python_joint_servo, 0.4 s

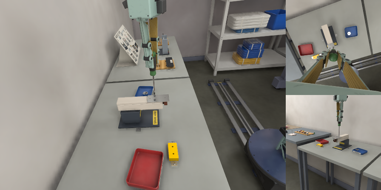R joints -7 40 80 0 60 33, 908 114 312, 0 0 -100, -44 -90 0, 30. Torso joints 156. Camera 882 706 570, 11 -80 -58, -99 -6 -11
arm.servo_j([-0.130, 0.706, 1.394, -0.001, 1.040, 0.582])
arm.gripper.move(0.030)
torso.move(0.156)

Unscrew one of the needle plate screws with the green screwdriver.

arm.servo_j([-0.132, 0.707, 1.392, -0.003, 1.044, 1.244])
arm.gripper.move(0.022)
